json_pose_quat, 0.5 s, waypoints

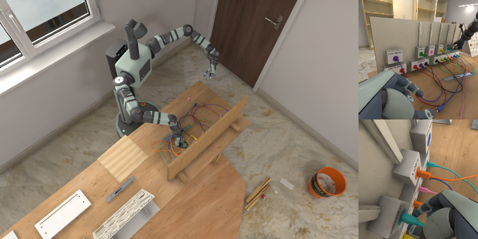R 652 -302 150, 76 30 -58, -29 -65 -70, 5, tips 9 30 103, 12 58 106, 6 38 53, -8 37 47. L 522 284 199, -40 -68 -61, -86 50 0, 15, tips 13 -20 104, 13 -59 105, 6 -37 62, -8 -34 55. Base. Camera 890 -1014 1892, -19 44 -88, 88 48 5
{"right": {"position": [0.652, -0.302, 0.150], "rotation": [0.298, -0.840, 0.294, -0.346], "gripper": 0.005, "thumb": [0.009, 0.030, 0.103], "index": [0.012, 0.058, 0.106], "middle": [0.006, 0.038, 0.053], "ring": [-0.008, 0.037, 0.047]}, "left": {"position": [0.522, 0.284, 0.199], "rotation": [0.380, 0.448, -0.779, 0.219], "gripper": 0.015, "thumb": [0.013, -0.020, 0.104], "index": [0.013, -0.059, 0.105], "middle": [0.006, -0.037, 0.062], "ring": [-0.008, -0.034, 0.055]}, "base": [0.000, 0.000, 0.000]}

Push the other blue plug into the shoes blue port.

{"right": {"position": [0.606, -0.219, 0.175], "rotation": [0.305, -0.879, 0.090, -0.356], "gripper": 0.015, "thumb": [0.012, 0.021, 0.104], "index": [0.012, 0.059, 0.105], "middle": [0.006, 0.037, 0.062], "ring": [-0.008, 0.034, 0.055]}, "left": {"position": [0.521, 0.285, 0.199], "rotation": [0.379, 0.448, -0.779, 0.218]}}
